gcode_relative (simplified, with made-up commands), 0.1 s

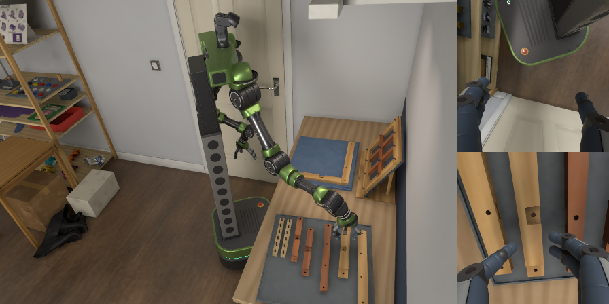R 409 -731 848, 0 0 -100, -89 45 0, 47, tips 0 -33 146, 12 32 147, -12 32 147. L 90 215 684, 7 -3 -100, -92 39 -7, 126, tips 0 75 145, 12 -74 147, -12 -74 147. Base. Camera -122 -1704 2205, 4 80 -60, 98 -15 -13

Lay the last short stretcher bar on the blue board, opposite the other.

T1 G91 G1 X0.4 Y-0.2 Z-8.5 A0.0 B0.0 C0.0 S47.4
